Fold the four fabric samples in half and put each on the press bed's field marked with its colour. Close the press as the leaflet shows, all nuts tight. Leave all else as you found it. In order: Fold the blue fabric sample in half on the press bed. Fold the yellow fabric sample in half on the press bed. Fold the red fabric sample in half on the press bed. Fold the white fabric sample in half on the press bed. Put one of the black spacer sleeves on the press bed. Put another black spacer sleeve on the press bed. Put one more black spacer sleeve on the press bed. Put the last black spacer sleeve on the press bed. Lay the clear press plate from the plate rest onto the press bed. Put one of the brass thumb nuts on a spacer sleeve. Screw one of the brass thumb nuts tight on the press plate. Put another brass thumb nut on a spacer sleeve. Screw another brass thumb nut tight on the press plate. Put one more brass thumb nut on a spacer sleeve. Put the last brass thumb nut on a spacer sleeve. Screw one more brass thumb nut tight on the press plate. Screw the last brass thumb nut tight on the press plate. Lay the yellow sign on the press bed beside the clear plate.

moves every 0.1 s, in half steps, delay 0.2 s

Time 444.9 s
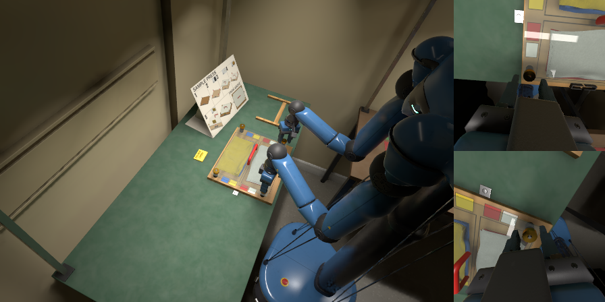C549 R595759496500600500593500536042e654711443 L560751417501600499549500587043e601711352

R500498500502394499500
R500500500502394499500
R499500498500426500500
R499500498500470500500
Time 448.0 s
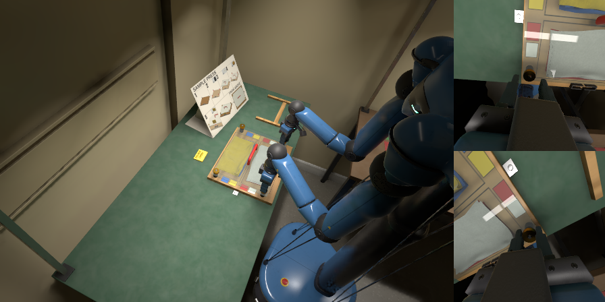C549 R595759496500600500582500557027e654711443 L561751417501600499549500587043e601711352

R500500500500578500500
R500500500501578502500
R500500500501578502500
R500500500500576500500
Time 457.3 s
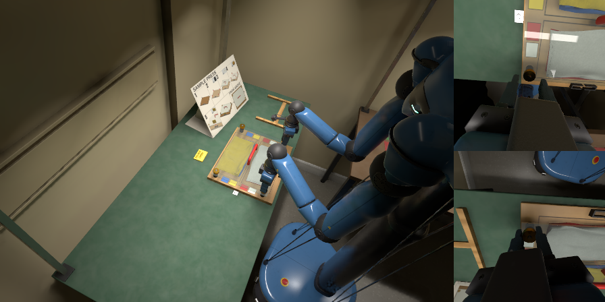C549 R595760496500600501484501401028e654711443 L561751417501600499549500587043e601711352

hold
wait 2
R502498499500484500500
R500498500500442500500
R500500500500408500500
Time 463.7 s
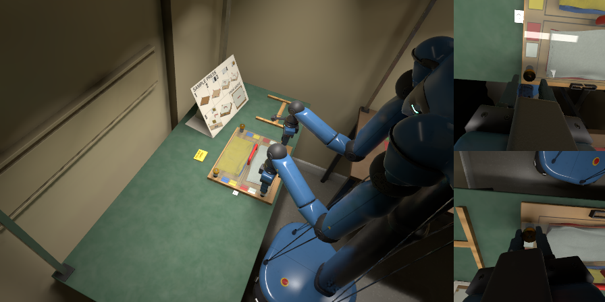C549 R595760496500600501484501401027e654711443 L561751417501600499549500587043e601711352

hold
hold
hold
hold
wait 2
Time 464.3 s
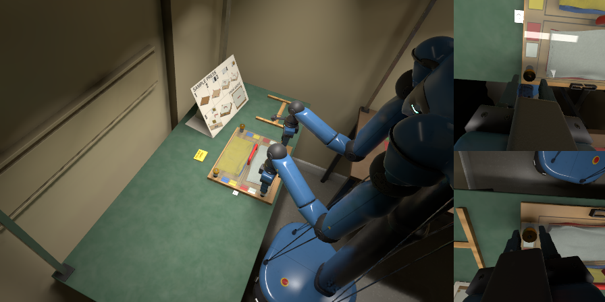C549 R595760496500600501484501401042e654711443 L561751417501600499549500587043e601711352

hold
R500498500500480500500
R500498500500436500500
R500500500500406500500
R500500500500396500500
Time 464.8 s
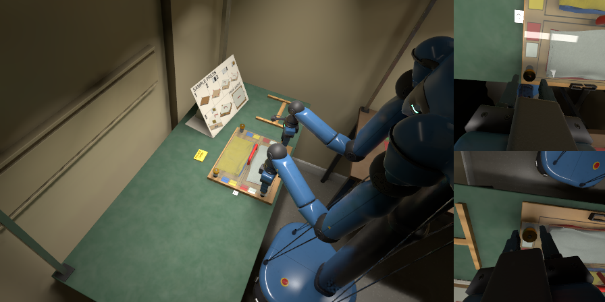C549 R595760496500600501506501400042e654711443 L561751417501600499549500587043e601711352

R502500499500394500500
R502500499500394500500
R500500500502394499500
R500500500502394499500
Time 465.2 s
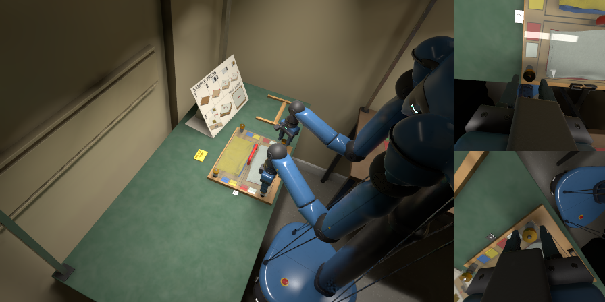C549 R595760496499600501576501435042e655711443 L560751417501600499549500587043e601711352

R500500500499394498500
R500500500499394498500
R500498500500394500500
R500498500500394500500
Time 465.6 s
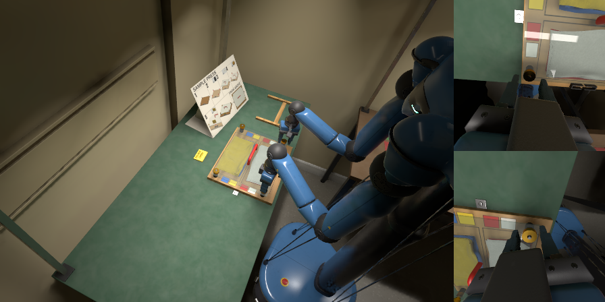C549 R595760496500600501599500511042e655711443 L561751417501600499549500587043e601711352

R500500500500394500500
R499500498500394500500
R499500498502394499500
R500500500502400499500
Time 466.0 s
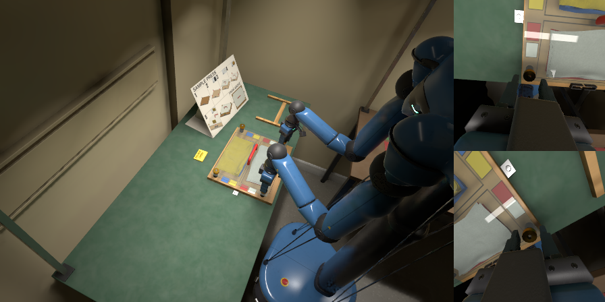C549 R595760496499600500560501580042e655711443 L561751417501600499549500587043e601711352

R500500500500438500500
hold
R503498501
hold
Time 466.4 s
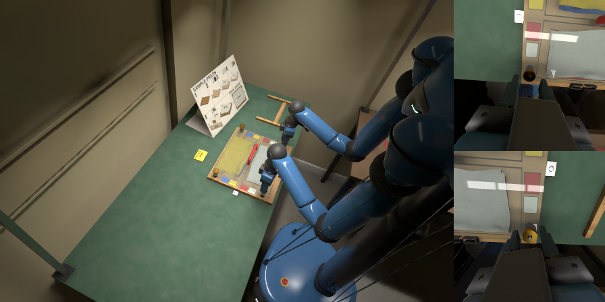C549 R595760496499600500516500599042e655711443 L560751417501600499549500587043e601711352

R500500500
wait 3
R500500500500500500493
hold
hold
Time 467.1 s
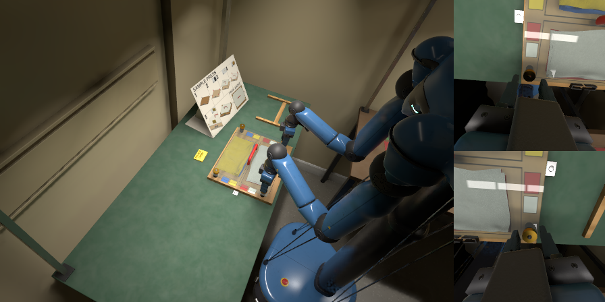C549 R595760496499600500516500599042e655711443 L561751417501600499549500587043e601711352

hold
hold
R502498499500500500493
hold
R500500500500500500493
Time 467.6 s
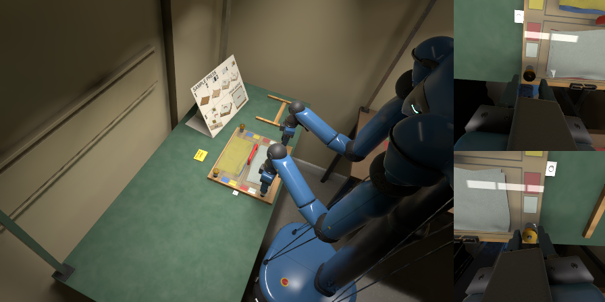C549 R595760496499600500516500599028e655711443 L560751417501600499549500587043e601711352

hold
R500500500500500500493
hold
hold
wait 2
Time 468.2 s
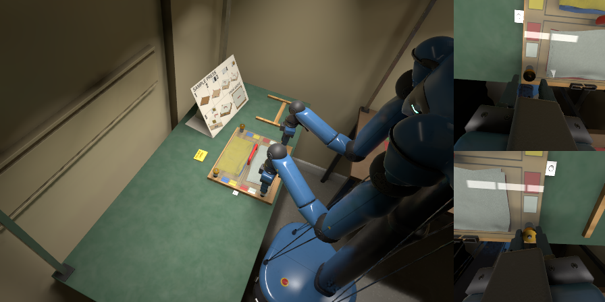C549 R595760496499600500516500599027e655711443 L561751417501600499549500587043e601711352

hold
R500500500500516500500
R500500500500548500500
R500500500500572500500
R500500500500578500500
R500500500500578500500
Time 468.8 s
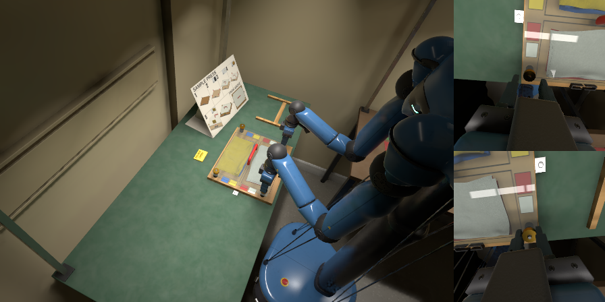C549 R595760496499600500547500588027e655711443 L561751417501600499549500587043e601711352

R500500500500578500500
R500500500500576500500
R500500500500576500500
R500500500498578501500
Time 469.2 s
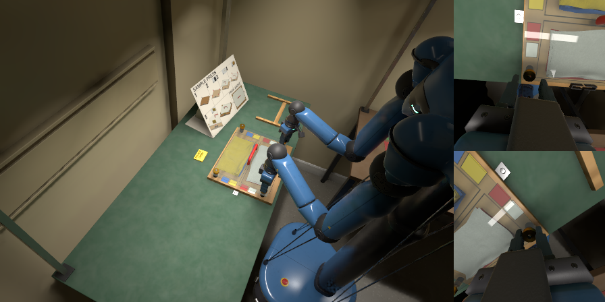C549 R595760496500600501588500547027e655711443 L561751417501600499549500587043e601711352

R500500500498578501500
R500500500501578502500
R500500500501578502500
R500500500500578500500
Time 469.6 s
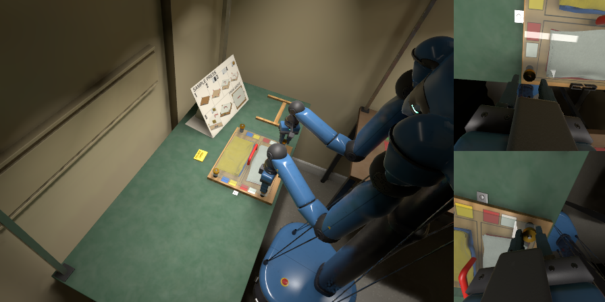C549 R595760496500600501599500489027e655711443 L560751417501600499549500587043e601711352

R500500500500578500500
R500500500500578500500
R500500500501578502500
R500500500501576502500
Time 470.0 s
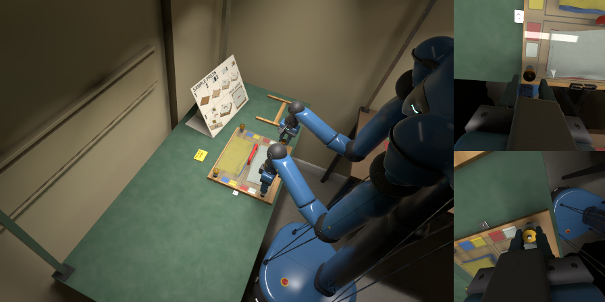C549 R595760496500600501576500435027e654711443 L561751417501600499549500587043e601711352

R500500500500576500500
R500500500500578500500
R500500500501578502500
R500500500501578502500
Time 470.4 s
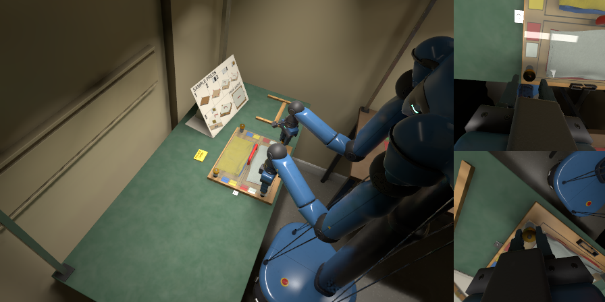C549 R595760496501600501519501402027e654711443 L561751417501600499549500587043e601711352

R500500500500560500500
R500500500500528500500
hold
hold
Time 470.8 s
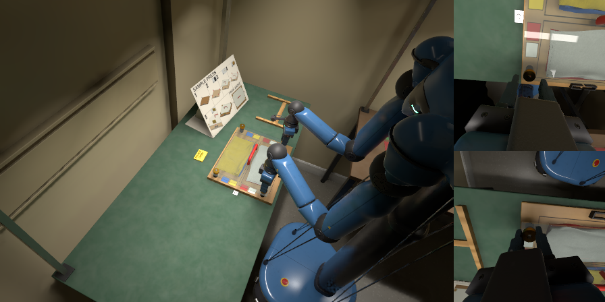C549 R595760496501600501484501401027e654711443 L561751417501600499549500587043e601711352

R500500500500500500515
hold
hold
hold
hold
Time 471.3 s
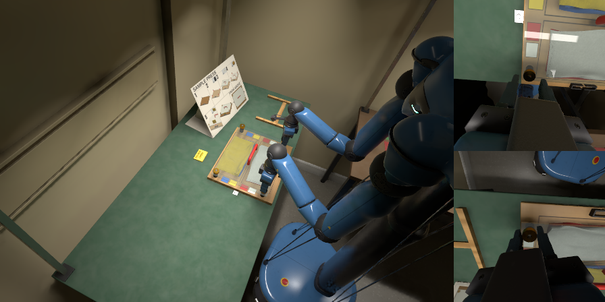C549 R595760496501600501484501401042e654711443 L560751417501600499549500587043e601711352

hold
R500498500500476500500
R500498500500432500500
R500500500500404500500
R502500499500394500500
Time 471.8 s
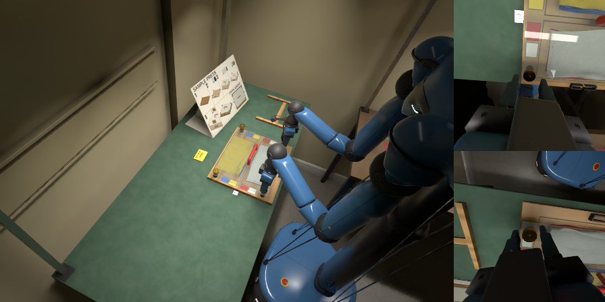C549 R595760496500600501518501402042e654711443 L561751417501600499549500587043e601711352

R503500501500394500500
R501500502500394500500
R500500500502394499500
R499500498502394499500
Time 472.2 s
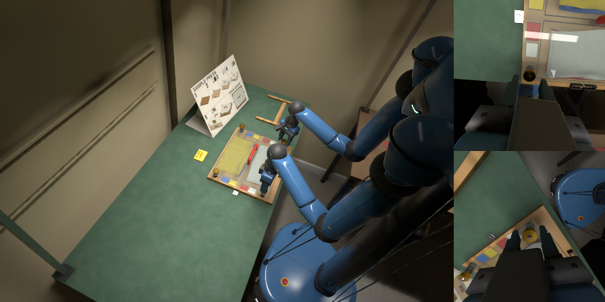C549 R595760496500600501578501437042e655711443 L561751417501600499549500587043e601711352

R499500498499394498500
R500500500499394498500
R500498500500394500500
R500498500500394500500
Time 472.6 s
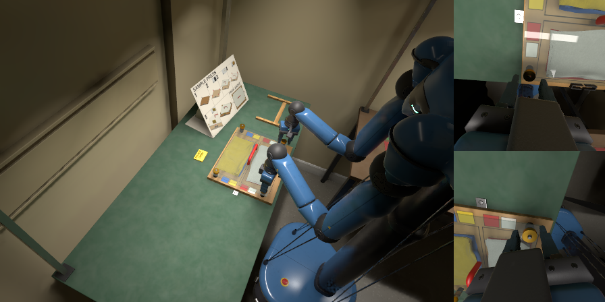C549 R595760496500600501599500513042e655711443 L560751417501600499549500587043e601711352

R500500500500394500500
R500500500500394500500
R502500499502394499500
R502500499502404499500
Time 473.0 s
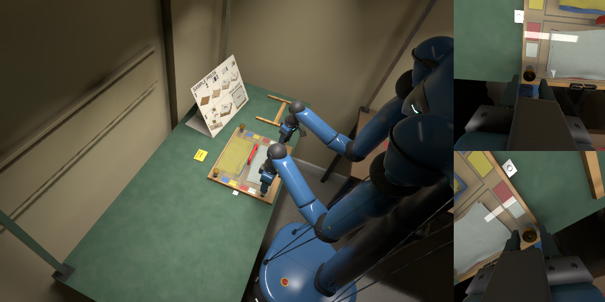C549 R595760496499600500558501581042e655711443 L561751417501600499549500587043e601711352

R500500500500444500500
R500500500500482500500
hold
hold
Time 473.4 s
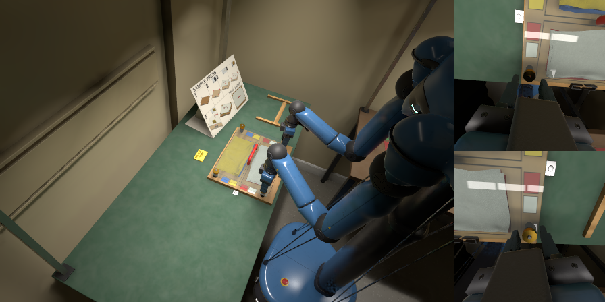C549 R595760496499600500516500599042e655711443 L561751417501600499549500587043e601711352

R500498500
hold
hold
R500500500500500500493
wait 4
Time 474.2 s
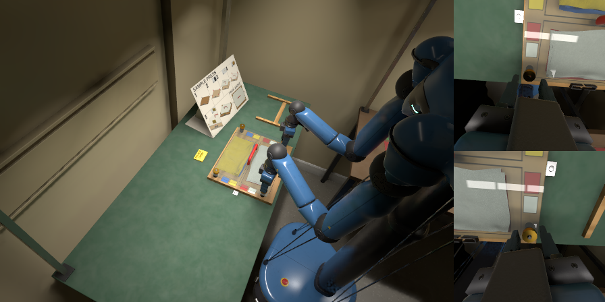C549 R595760496499600500516500599042e655711443 L561751417501600499549500587043e601711352

R500500500500500500493
hold
R500498500500500500493
hold
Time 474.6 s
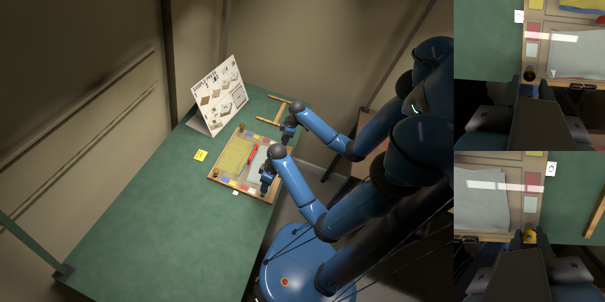C549 R595760496499600500516500599028e655711443 L561751417501600499549500587043e601711352

R500498500500500500493
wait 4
R500498500500508500500
R500498500500536500500
R500498500500564500500
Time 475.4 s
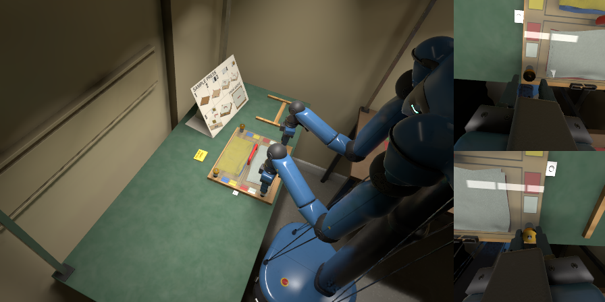C549 R595760496499600500517500599027e655711443 L560751417501600499549500587043e601711352

R500498500500576500500
R500498500500580500500
R500500500498580501500
R500500500500574500493
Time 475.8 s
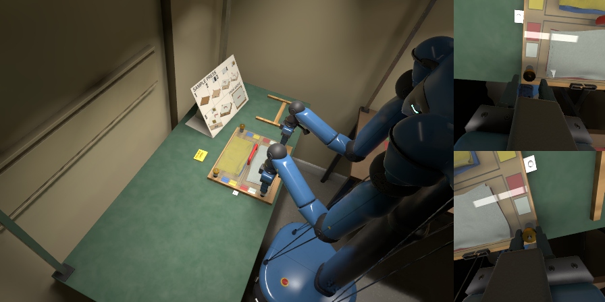C549 R595760496499600501566500575030e655711443 L560751417501600499549500587043e601711352

R500500500500556500500
R500500500500536500500
R502500499500528500500
R501500497500526500500
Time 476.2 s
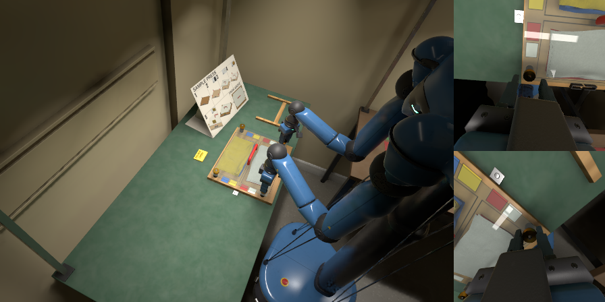C549 R595760496499600501590500543029e654711443 L561751417501600499549500587043e601711352

R500500500500538500500
R500500500501560502492
R500500500501574502500
R500500500500578500493
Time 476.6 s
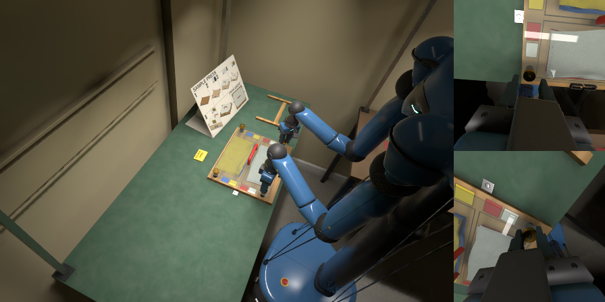C549 R595760496499600501600501510029e655711443 L561751417501600499549500587043e601711352

R500500500498574501500
R500500500498554501500
R500498500500536500500
R500498500501528502500
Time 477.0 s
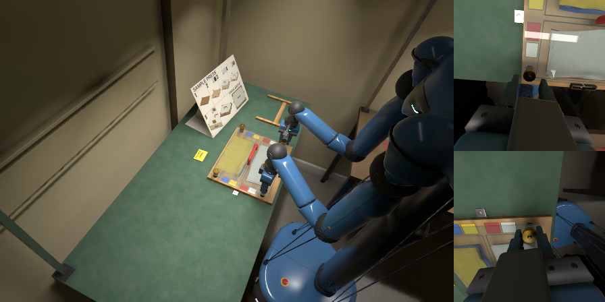C549 R595760496500600501593500462029e654711443 L560751417501600499549500587043e601711352

R500500500501526502500
R500500500500540500500
R500500500500562500500
R500500500501574502500
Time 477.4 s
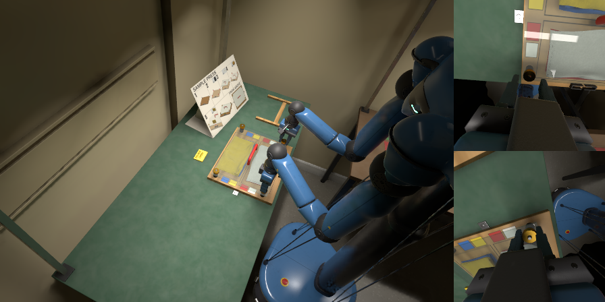C549 R595760496500600501582501442029e654711443 L561751417501600499549500587043e601711352

R500500500501564502500
R500498500500542500500
R500498500500530500500
R500498500500526500500
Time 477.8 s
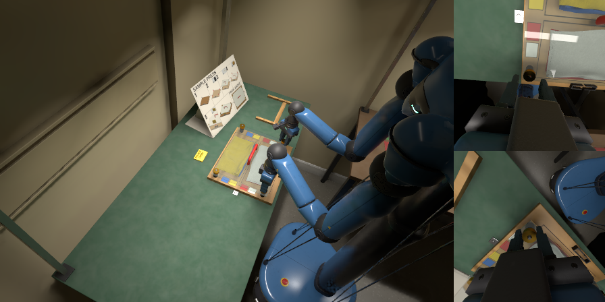C549 R595760496501600501546501411029e654711443 L561751417501600499549500587043e601711352

R500500500501530502500
R500500500501550502500
R500500500500568500492
R500500500500570500493
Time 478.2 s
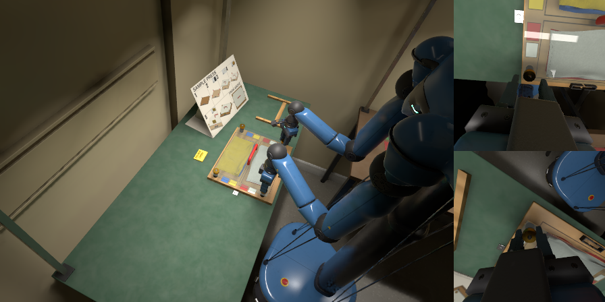C549 R595760496500600501523501403028e654711443 L560751417501600499549500587043e601711352

R500500500500542500500
R500498500501514502500
hold
hold
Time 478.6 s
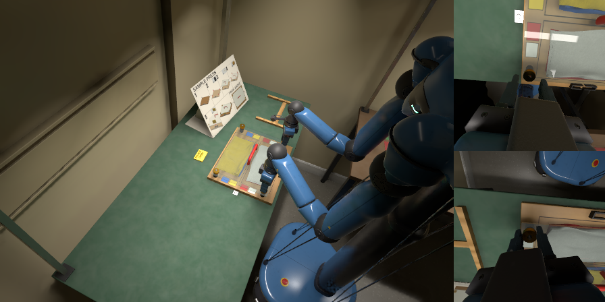C549 R595760496501600500485500401030e654711443 L560751417501600499549500587043e601711352

hold
hold
R500500500500500500513
hold
hold
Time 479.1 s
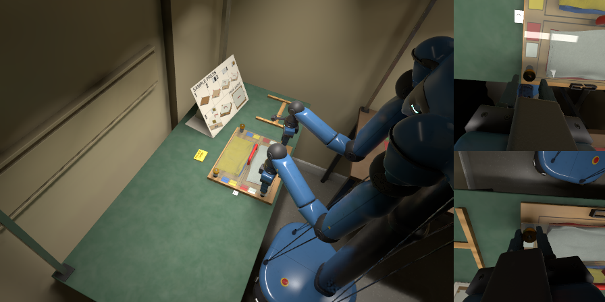C549 R595760496500600501484501401036e654711443 L560751417501600499549500587043e601711352

hold
hold
R500498500500490500500
R502498499500450500500
R502500499500412500500
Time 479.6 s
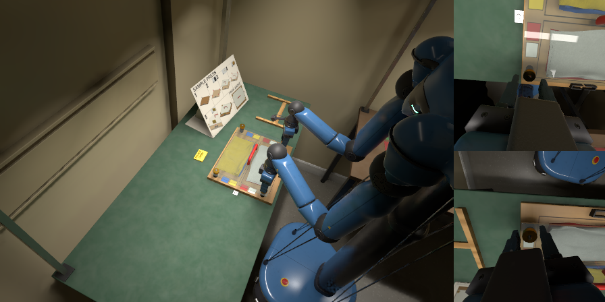C549 R595760496500600501492501400042e654711443 L560751417501600499549500587043e601711352

R500500500500398500500
R500500500500394500500
R500500500500394500500
R500500500502394499500
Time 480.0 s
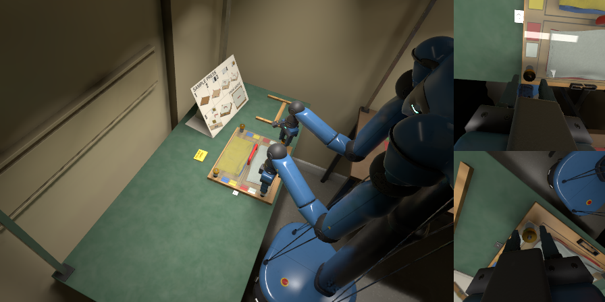C549 R595760496500600501565501424042e655711443 L561751417501600499549500587043e601711352

R500500500502394499500
R500500500499394498500
R500500500499394498500
R500498500500394500500
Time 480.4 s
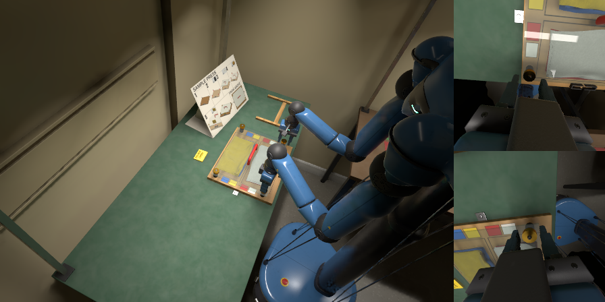C549 R595760496500600501599500485042e655711443 L561751417501600499549500587043e601711352

R499498498500394500500
R499500498500394500500
R500500500500394500500
R501500502502394499500
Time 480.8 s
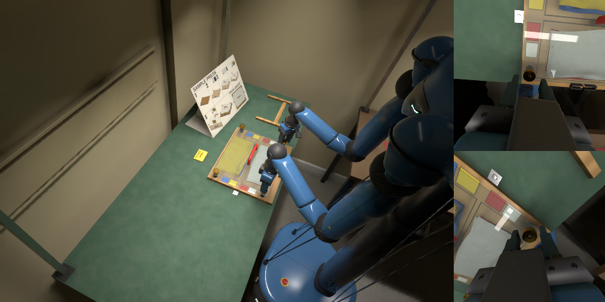C549 R595760496499600501578500562042e655711443 L561751417501600499549500587043e601711352

R500500500502396499500
R502500499500426500500
R502500499500470500500
R500498500
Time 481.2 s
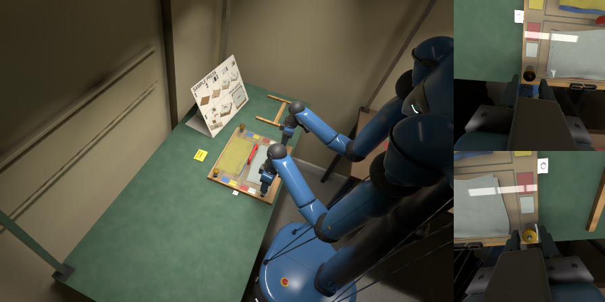C549 R595760496499600500517500599042e655711443 L560751417501600499549500587043e601711352

hold
hold
R500500500500500500493
hold
hold
